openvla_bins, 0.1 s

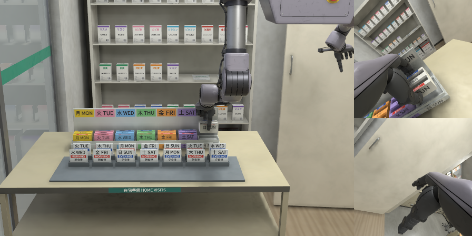R 850 -279 2226, 38 77 51, 40 -63 66, 96, tips 15 -12 123, 26 105 124, 5 106 125, -16 106 122, -40 102 103. L 136 25 1911, -1 88 48, 3 48 -88, 50, tips 15 -12 124, 23 -78 125, 5 -78 125, -12 -43 56, -28 -40 51. Base. Camera 700, 0 -95 -30

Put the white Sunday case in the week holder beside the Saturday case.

128 128 128 128 128 128 255 128 128 128 128 128 128 128 128 128 128 128 128 128 128 128 128 135 132 128 128 128 95 128 128 128 128 128 128 128 128 128 128 128 128 128 128 128 128 128 128
